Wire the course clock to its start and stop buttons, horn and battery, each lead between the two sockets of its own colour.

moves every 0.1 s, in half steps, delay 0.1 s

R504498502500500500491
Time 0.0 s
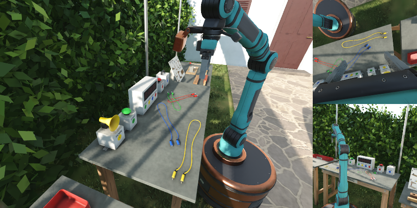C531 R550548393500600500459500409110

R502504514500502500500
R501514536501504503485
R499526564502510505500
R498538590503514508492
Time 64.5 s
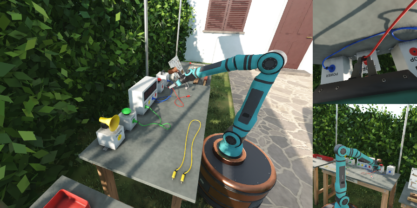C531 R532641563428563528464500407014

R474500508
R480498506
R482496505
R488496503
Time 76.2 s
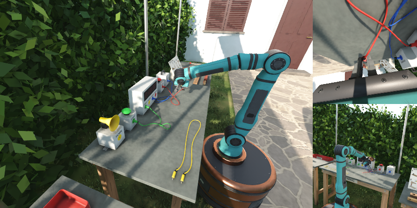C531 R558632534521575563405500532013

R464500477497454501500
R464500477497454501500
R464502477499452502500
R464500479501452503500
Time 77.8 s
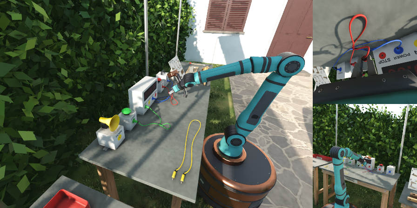C531 R530634519447569549432500427013

R453516492506456511500
R456520500506460511500
R462520507506464511500
R465520510504472511500
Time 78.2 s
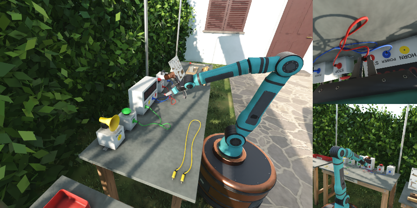C531 R522638517432564536453500412013

R468518512505480509500
R467514514504488506500
R467510514
R470504513
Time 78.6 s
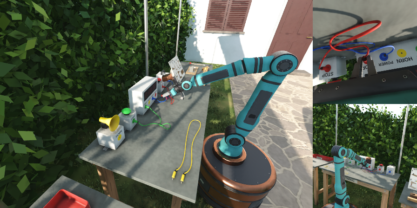C531 R515641520425560529464500407013

R473500510
R479498508
R481496507
hold
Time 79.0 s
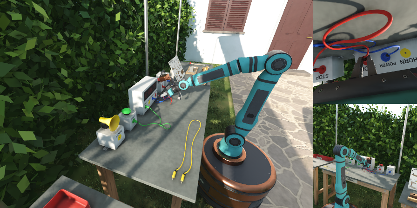C531 R511642522425560529464500407013

R495498502
hold
hold
R493498501
R485498504
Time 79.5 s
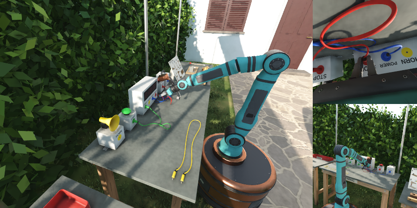C531 R510642522425560529464500407013

R479498508
R476496509
R473498510
R471498511
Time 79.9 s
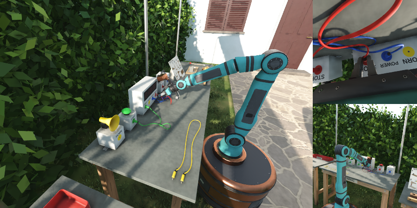C531 R507642523426560529464500407013

R468500512
R468500512
R476498509
hold
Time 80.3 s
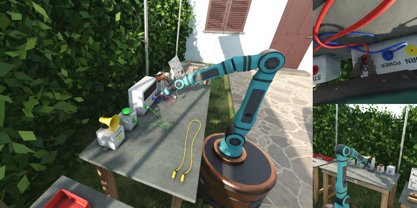C531 R504642524426561528464500407014

hold
R489498504
R497498501
R503498499
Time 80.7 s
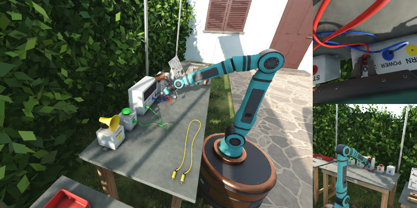C531 R504642524426561528465500406013

R505498498500500504500
R505498498
R505498498
hold
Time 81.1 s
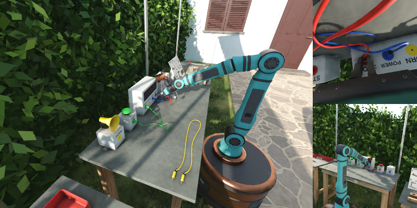C531 R504642524425560528465500406013

hold
R503498499
R500498500500500500519
hold
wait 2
